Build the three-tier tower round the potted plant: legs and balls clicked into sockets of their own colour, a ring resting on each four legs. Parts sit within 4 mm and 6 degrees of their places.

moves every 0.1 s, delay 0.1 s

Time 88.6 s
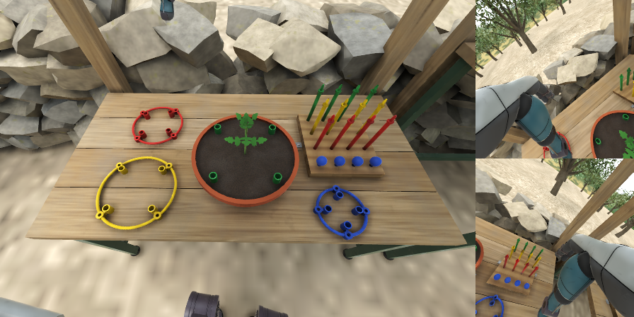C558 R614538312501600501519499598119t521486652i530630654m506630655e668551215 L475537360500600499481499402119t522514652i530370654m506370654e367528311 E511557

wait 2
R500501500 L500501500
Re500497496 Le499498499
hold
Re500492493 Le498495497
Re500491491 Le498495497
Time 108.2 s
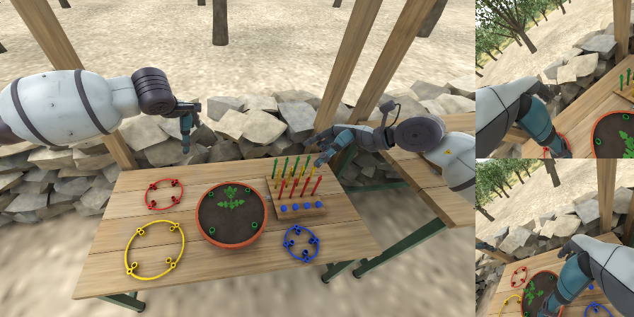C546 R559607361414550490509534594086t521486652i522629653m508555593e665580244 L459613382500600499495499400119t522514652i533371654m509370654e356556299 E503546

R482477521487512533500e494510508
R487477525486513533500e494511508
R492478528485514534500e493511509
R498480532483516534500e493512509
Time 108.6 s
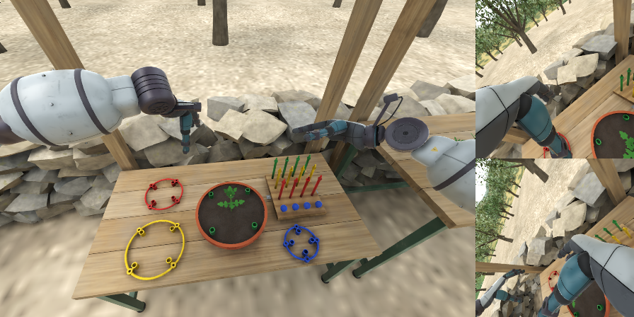C546 R553596372400504501503555583086t521486652i522629653m508555593e663585249 L459614382500600499495499400119t522514652i533371654m509370654e356556299 E503546

R504481536482517535500e493511510
R510487538481517535500e493511511
R515493541480518535500e492512511
R518498541478518535500e491512512
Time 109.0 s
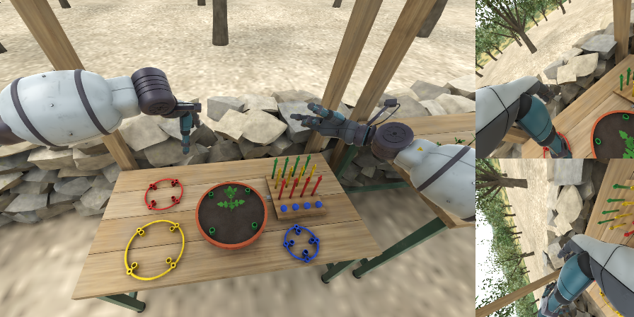C546 R557588389413460529489574567086t521486652i522629653m508555593e659590253 L459613382500600499495499400119t522514652i533371654m509370654e356556299 E503546

R518504540476517535500e490512513
R517512538475515535500e489512514
R512515536474514535500
R506521533473512535500
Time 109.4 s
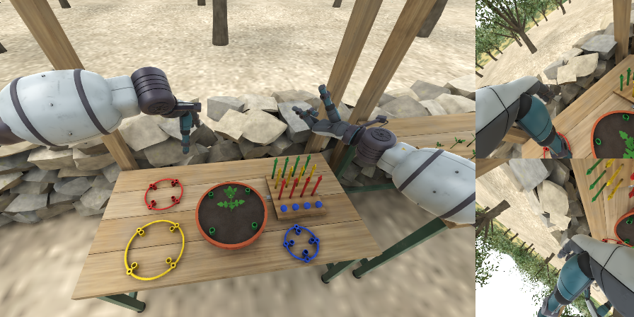C546 R566590406449441562461581544086t521486652i522629653m508555593e655595259 L459613382500600499495499400119t522514652i533371654m509370654e356556299 E503546

R498524529472510536500
R490527525471508536500
R483526521471507535500
R477528518471506534500e482509523
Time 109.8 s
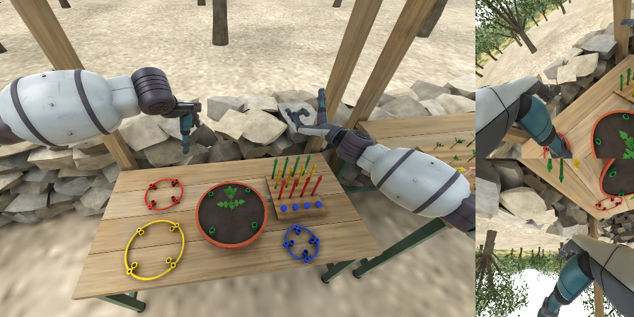C546 R564601418486455588426564521086t521486652i522629653m508555593e648600267 L459613382500600499495499400119t522514652i533371654m509370654e356556299 E503546

R474530516471505533500
R475531516471506531500
R479531517471507529500
R483532517471509526500e481504524
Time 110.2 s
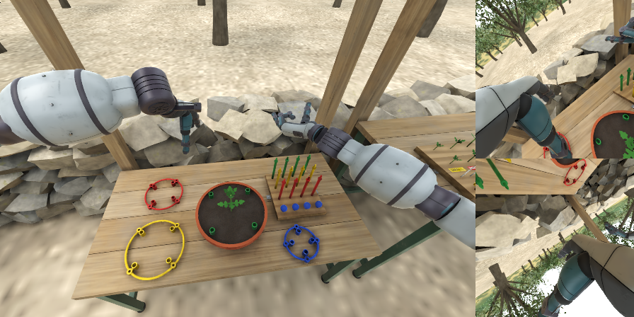C546 R556616426507492599405531509086t521486652i522629653m508555593e640603277 L459613382500600499495499400119t522514652i533371654m509370654e356556299 E503546

R490531518471510522500e481503523
R497532518471511519500e481500524
R504530518471512516500e483496524
R509529515471513513500e483494524
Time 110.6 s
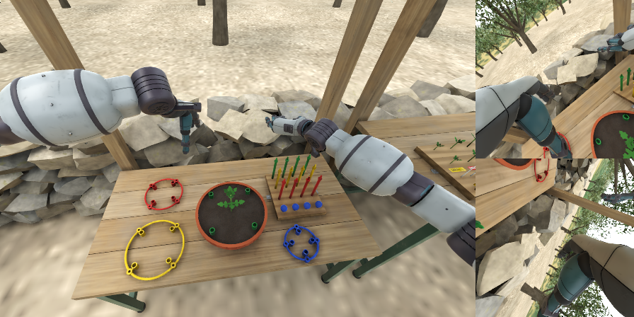C546 R555631433519535592402508517086t521486652i522629653m508555593e632604286 L459613382500600499495499400119t522514652i533371654m509370654e356556299 E503546

R511527512472513511500e483493523
R512522509472512509500e483492522
R510519504473510509500e484492522
R507515500474508509500e485492520
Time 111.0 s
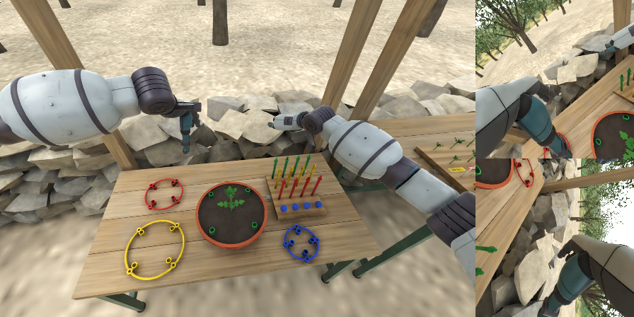C546 R559643436524570567405503531086t521486652i522629653m508555593e626601295 L459614382500600499495499400119t522514652i533371654m509370654e356556299 E503546

R504510498475507508500
R501505495477505508500
R498502492479504508500
R496500490480503508500
